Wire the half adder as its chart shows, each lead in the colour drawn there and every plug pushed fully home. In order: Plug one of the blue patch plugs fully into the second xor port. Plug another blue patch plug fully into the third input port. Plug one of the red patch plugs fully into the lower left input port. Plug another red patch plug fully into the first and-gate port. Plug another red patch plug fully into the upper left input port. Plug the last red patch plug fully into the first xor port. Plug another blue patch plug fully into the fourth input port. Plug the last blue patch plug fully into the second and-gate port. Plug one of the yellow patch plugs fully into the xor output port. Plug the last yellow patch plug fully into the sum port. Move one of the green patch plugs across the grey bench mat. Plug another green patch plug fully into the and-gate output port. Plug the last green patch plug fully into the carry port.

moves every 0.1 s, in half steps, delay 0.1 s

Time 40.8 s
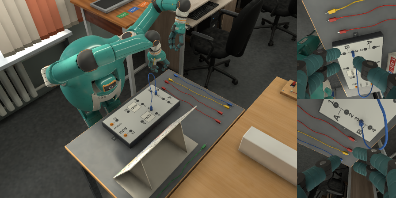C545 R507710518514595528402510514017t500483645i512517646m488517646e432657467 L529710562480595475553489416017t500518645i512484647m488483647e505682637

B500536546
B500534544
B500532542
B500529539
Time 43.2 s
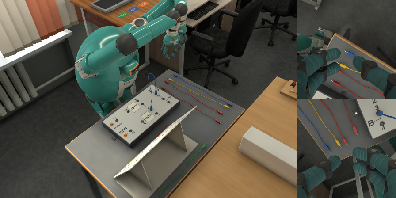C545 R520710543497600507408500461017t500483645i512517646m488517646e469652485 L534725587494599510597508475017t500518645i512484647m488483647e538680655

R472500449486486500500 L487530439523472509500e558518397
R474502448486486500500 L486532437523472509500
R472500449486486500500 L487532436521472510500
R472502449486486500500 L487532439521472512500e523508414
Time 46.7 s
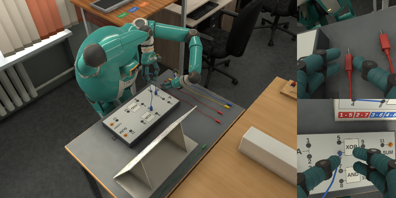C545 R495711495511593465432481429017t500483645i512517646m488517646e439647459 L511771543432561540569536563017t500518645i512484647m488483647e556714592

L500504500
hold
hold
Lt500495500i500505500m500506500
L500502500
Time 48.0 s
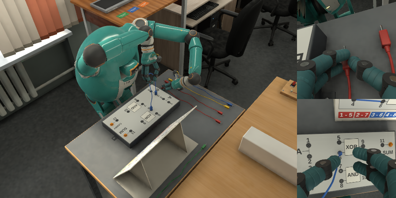C545 R495711495511593465432481429017t500483645i512517646m488517646e439647459 L511773543432561540569536563000t500509645i512499644m488489647e556715592

L500496500t500475484m500527486
L499488498t500476485i500511494m500528486
L503464498499500498500t500481490i500506497m500525488
L509440499498502497500t500487494i500502499m500520491
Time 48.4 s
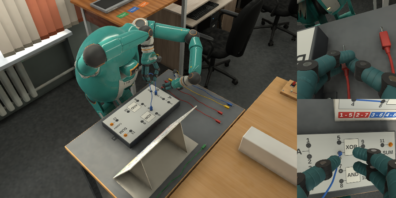C545 R495711495511593465432481429017t500483645i512517646m488517646e439647459 L511771543432561540569536563000t500507643i512503641m488488647e556714592

L519428499491508487500t500492497i500499501m500517493
R502500503499500498500 L527430501485514479500t500491496
R520496518496496498500 L531438503480518475500m500516493
R542492532493492497500 L531450506480520475500
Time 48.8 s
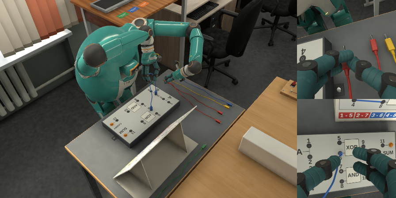C545 R495711495512593464432481429017t500483645i512517646m488517647e439647460 L516756543443572539577532555000t500509644i512501643m488488647e557704594

R566504522489490495500 L532458504479518476500
R584520503488488494500e553510531 L531462503479518476500
R591530484488486494500e549518522 L530462501476518475500
R589534475487486492500e546526514 L530460501476518475500
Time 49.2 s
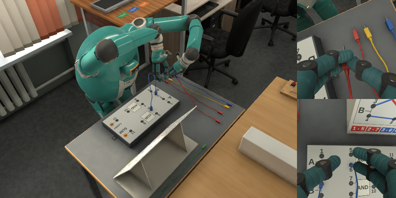C545 R511713498518589458438477425017t500483645i512517646m488517646e450647467 L524747544463587532589524538000t500509644i512501643m488488647e557693599

R587536471489486491500e541528510 L530460501475518478500
R586538470490486492500 L529464500476518480500
R585536468489486491500 L527466496478516481500
R584540467489486491500 L521472495481514486500
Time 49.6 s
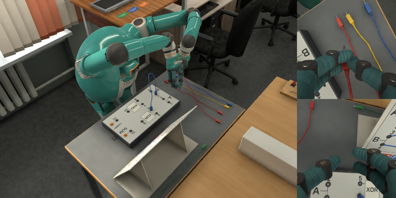C545 R531721492527584453444474421017t500483645i512517646m488517646e460653470 L531739543482597518597514521000t500509644i512501643m488488647e556686606

R583542465489486491500 L514480495486510490500
R584544467489486491500 L509486496490508492500
R582548470490488490500 L506492498494504495500
R578554473489488488500e536542514
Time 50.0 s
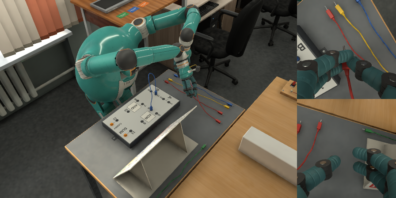C545 R549730485537578449450470418017t500483645i512517646m488517647e468662472 L534735542490599509599509513000t500509644i512501643m488488647e556684610

R575560475488488489500
R568566480489490488500
R554582490489492488500
R539588500489494488500
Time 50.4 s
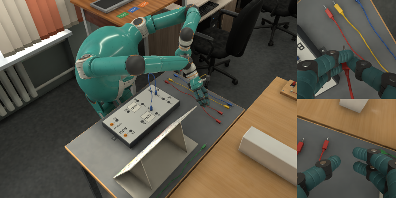C545 R565744480546570446454467417017t500483645i512517646m488517647e477673475 L534735542490599509599508513000t500509644i512501643m488488647e555683610

R525582507490496490500
R512570511492498491500
R507554510494500492500
R505540507497500495500
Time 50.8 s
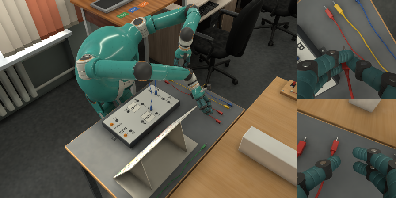C545 R570760482552563443453465419017t500483645i512517646m488517646e483686480 L534735542490599509599508513000t500509644i512501643m488488647e556683610

R502522503
hold
hold
R513502494
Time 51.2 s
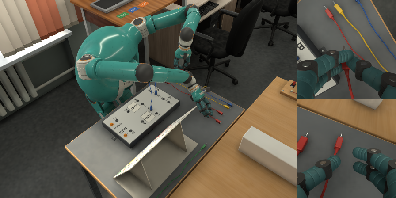C545 R571764483553562442453465419017t500483645i512517646m488517646e485690482 L534735542490599509599508513000t500509644i512501643m488488647e556683610

R528506488
R539510486
R545510484499498498500
R537518487
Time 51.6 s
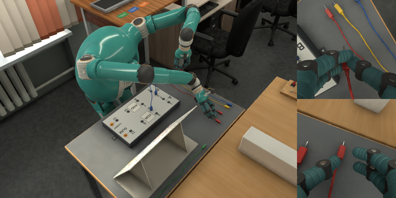C545 R577766480553562442453465419017t500483645i512517646m488517646e486694484 L534735542490599509599508513000t500509644i512501643m488488647e556683610

R523524491
R509524496
R504518499
R500510500
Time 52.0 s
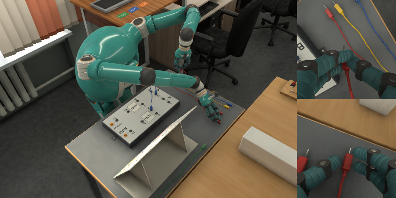C545 R582770478554561442453465419017t500483645i512517646m488517647e488701487 L534735542490599509599508513000t500509644i512501643m488488647e556683610

hold
hold
R499502498t500503500i500497500m500496500 Lm500517493
R497504499i500496500m500495500
Rt500504500
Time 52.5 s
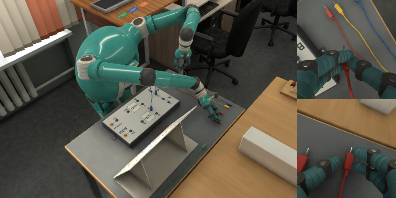C545 R582771478554561442453465419016t500484645i512516646m488516646e488702487 L534735542490599509599508513000t500509644i512501643m488488647e556683610

R499504498t500503500i500496500m500495500
R499504498t500503501i500496501m500495500
R499504498t500499501i500496501m500499500
Ri500495500
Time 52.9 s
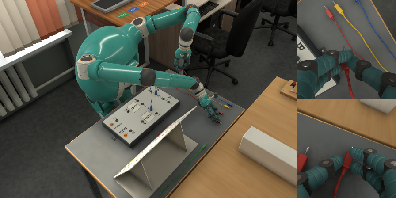C545 R582771479554561442453465419007t500487645i512512646m488512647e488702487 L534735542490599509599508513000t500509644i512501643m488488648e556683610

Ri500494499m500500499
Rt500506498i500495498m500493498
Rt500517492i500489494m500485494
R501498497t500527485i500483490m500477489
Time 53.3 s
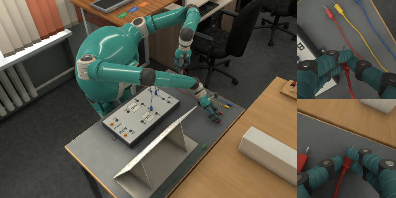C545 R582771479554561442453465419005t500487645i512506646m488512647e488702487 L534735542490599509599508513000t500509644i512501643m488488648e556683610

R499488498t500527484i500483490m500475487 L499500498498502501500
R494466502505502507500t500521488i500489494 L495500493497508499500
R486444507511504512500t500514493i500495498m500478490 L492500491495514496500
R465430519517510515500t500508496i500499500m500483492 L486502487491518494500
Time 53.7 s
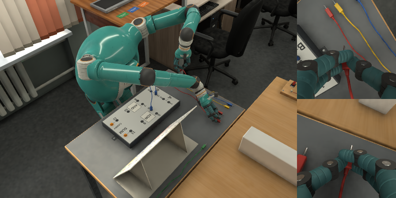C545 R581768478552563443453465419000t500493643i512498642m488512647e487699486 L534735541490599508599509510000t500509644i512501643m488488648e556684610

R443426530520516518500t500507497i500500501m500484493 L484504484488522494500
R432426535520518518500t500509496i500499499m500483493e479428483 L483502483487524495500
R429432534521518517500t500513494i500496498m500481492e476432483 L483502483488526496500
R427432536521520517500t500516492i500493496m500479490 L484504484488526496500
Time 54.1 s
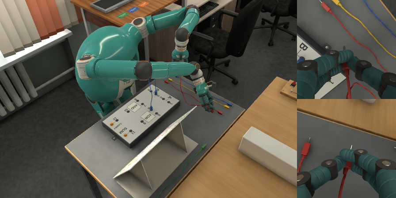C545 R569753484539576448449470419000t500491644i512499643m488512647e484685482 L531735538496600501600504494000t500509644i512501643m488488648e556684609

R425434535522520519500t500519490i500492495m500477488 L484504484488524496500t500491496m500518492
R425434535523520516500t500521488i500490494m500474486 L484502484486524497500
R425436535525520515500t500523486i500489493m500472485 L483504483486524497500
R423438533525522515500 L485504481487524499500
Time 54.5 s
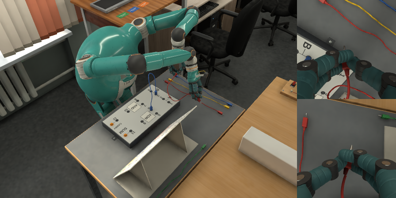C545 R553738492522588457441477422000t500492644i512498642m488512647e477672477 L527736534498600492597500474000t500509645i512501643m488489647e556685609

R422438532525522515500i500489494m500471485 L486502483487524499500e501502504
R420440528525520512500t500522487m500471484 L487504485486524500500
R417442528527520511500 L486504483486524500500
R414446523527522511500 L486504483487526502500
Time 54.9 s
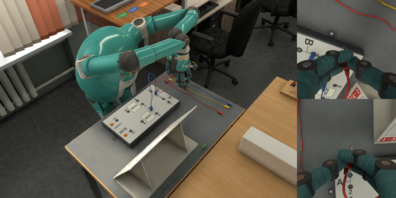C545 R535725499509596473432486428000t500493643i512497641m488512647e469664471 L524737530496598482590496457000t500509645i512501643m488489647e556686609

R410448518527522511500 L486504483487526502500
R407456513528522510500 L486506483487524502500
R404462505530522508500e426486446 L486506483487524502500
R401472493530522508500 L486506483488524504500
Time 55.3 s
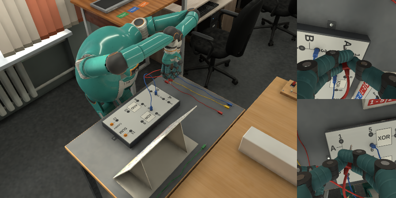C545 R515714504499600492422495437000t500493643i512497642m488512647e457660461 L521738526490596473580492441000t500509645i512501643m488489647e557690610

R398482483529522507500 L486506483488524504500
R400502474529522504500 L489508484488524504500
R405518471531522503500 L489508484487524506500
R420538475531522503500 L489510484487524506500
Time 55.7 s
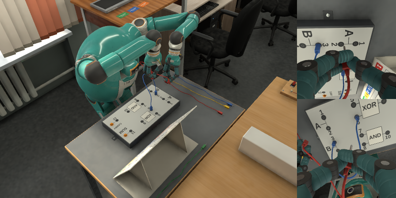C545 R493710501497599515413504450000t500493643i512497642m488512647e436661447 L517739522482593467568487428000t500509645i512501643m488489647e558694610

R437558483531522503500 L490512485487524506500
R458580492530522501500t500519490i500491495m500472485 L492516488488526508500
R478594500529522500500t500514494i500496498m500476488e438546477 L492520488488526508500
R492602506527520496500t500508497i500499500m500480491 L494526487488524508500
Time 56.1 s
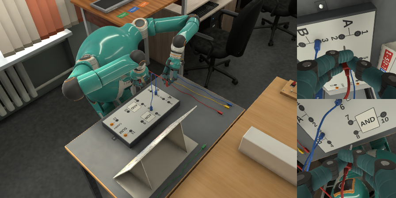C545 R479722498500593538406514468000t500493643i512497642m488512647e414672437 L515741519471588462554483418000t500509645i512501643m488489647e558700611

R497602509525518495500t500511495i500498499m500478489 L495530489488522508500
R499590513524514496500t500515492i500495497m500477488 L492536488490518510500
R502576513519510496500t500518490i500492495m500475486 L492540488490512510500
R502558511512504496500t500521488i500491494m500473485 L492536491493506507500
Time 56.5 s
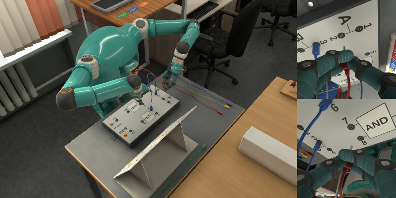C545 R478744500509583555404521484000t500491644i512497642m488511647e407682433 L513748516459582461541479411000t500509645i512501643m488489647e558709611

R501540509508500497500t500523487i500489494m500471484 L494528495495500506500
R502520506t500520489i500491495m500472485 L496516498
R501506502502502499500t500515493i500496498m500476488
R500500500t500508497i500501501m500481491
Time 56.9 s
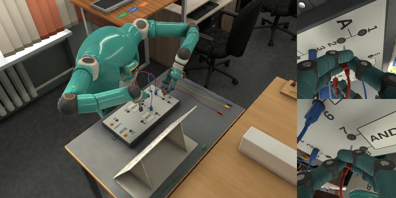C545 R479753502511579560404524487000t500492644i512496641m488511647e408687432 L511754515454579458540477412000t500509645i512501643m488489647e558714611

R500500500500500500500t500507498i500502501m500482492
R500500500t500508497
Rt500509496m500483492
hold
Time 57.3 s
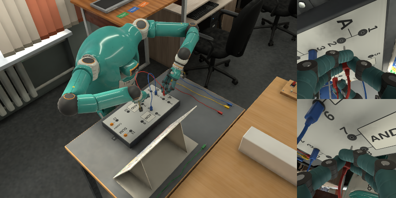C545 R479753502512579560404524487000t500490645i512498643m488511647e408688432 L511754515454579458541477412000t500509645i512501643m488489647e558714612

hold
R502506499499500496500 L495508496502500503500
R503514498498500494500 L491516494506500505500
R502516496498500494500 L495516496507500507500e500504490
R499512498499500496500 L501512497505500507500
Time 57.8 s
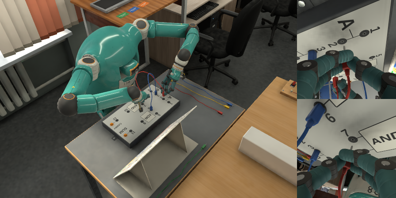C545 R479754502514579560404526487000t500490645i512498643m488511647e408688432 L510756514453578460541480411000t500509645i512501643m488489647e558716610

R500510500 L502512499
R500510500 L500510500
R500510500e506496501 L500508500
R500508500 L500508500
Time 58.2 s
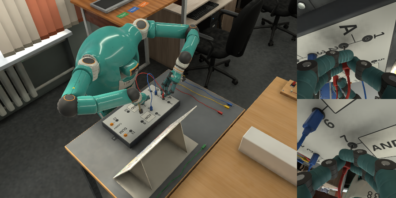C545 R479757502515579560405528487000t500490645i512498643m488511647e407689432 L510758514450578462542483411000t500509645i512501643m488489647e558716609

L500506500
Rt500512494i500497498m500481490 Lt500490496i500502499m500519491
Rt500515492i500495497m500479489 L500504500t500487494i500504498m500521490
Rt500518491i500493496m500477488 Lt500484492i500506496m500523488
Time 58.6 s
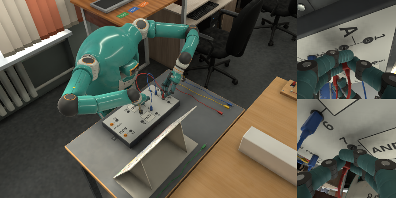C545 R479758502515579560405528487000t500490645i512498642m488511647e408688432 L510759514450578462542482411000t500509645i512501643m488489647e558717609

R500504500t500522488i500491495m500474486 Lt500479489i500509495m500526486
R498508501t500524486i500490494m500472484 L500504500t500477487i500510494m500528485
R498512501 L499508498t500476486i500510494m500529484
R498516501i500490494m500471484 L499514498t500476486i500510494
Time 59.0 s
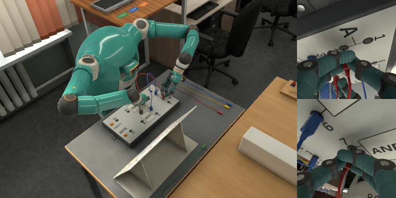C545 R479758502515579560405528487000t500491644i512496641m488511647e408689432 L510759514450578461542482411000t500509645i512504641m488489647e557717610

R498518501 L497518499m500530483
R497520499 L500518500
R499522498 L501520502
R500520500 L501524502
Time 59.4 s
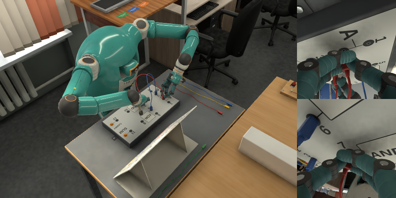C545 R479761502516579560405529487000t500492644i512495641m488511647e408690432 L510761514450577461542482411000t500508644i512504641m488489647e557718609

R498522501t500526484m500475487 L500526500
hold
R500518500 Lt500474484m500526487
R497514499 L498516501
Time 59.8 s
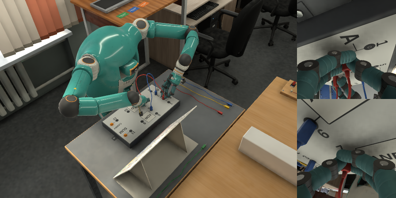C545 R479762502516578560405529487000t500492644i512495641m488511646e408690432 L510762514450577461542482411000t500508644i512504641m488489647e557719610

R497510499 L498512501
hold
hold
R497506499t500513493i500495497m500486495 L498506501t500487493i500505497m500514494
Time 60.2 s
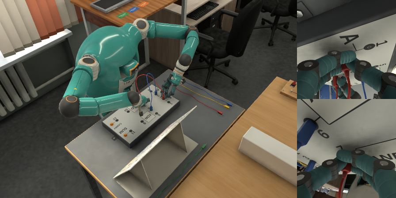C545 R479762502516578560405529487000t500492644i512495641m488511646e409690432 L510762514450577461542482411000t500508644i512504641m488489647e557719610

R497504499t500499500i500499500m500499500 L498502501t500501500i500501500m500501500
Rt500499500i500502500m500501500 L498500501t500501500i500498500m500499500
R500504500t500498500i500503500m500503500 Lt500502500i500497500m500498500
Rt500498499i500504500m500504499 Lt500503500i500496500m500497500
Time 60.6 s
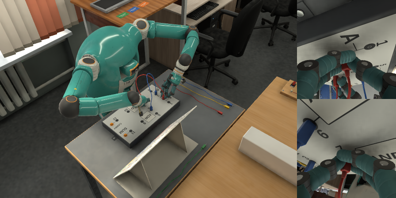C545 R479762502515579560405528487000t500489644i512495641m488512647e408690432 L510762514450578461542482411000t500510644i512504641m488487647e557718610

Rt500496500i500512502m500505499 Lt500505500i500488502m500495499
R498500501t500495501i500515504 Lt500505501i500486504
R499498498i500515505m500501501 L501498502502502499500t500504501i500486504m500498499
R495484482497502499500t500497501i500514505 L516484516503504498500i500491503
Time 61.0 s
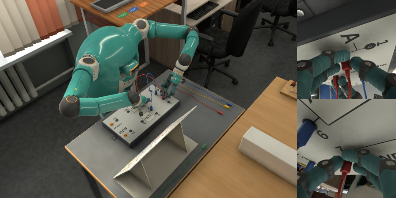C545 R479762502515579560405528487007t500486644i512503642m488517646e409690432 L510762514450578462542482411009t500514644i512494643m488483647e557718610

R492464467494504502500t500498501i500514505m500499500 L528468527504506495500t500502501i500494502m500501500
R492438471486510505500 L527452525509516489500
R495422482478516508500i500502501 L519446516513524484500i500498501
R495418489474518511500 L516450509515526480500
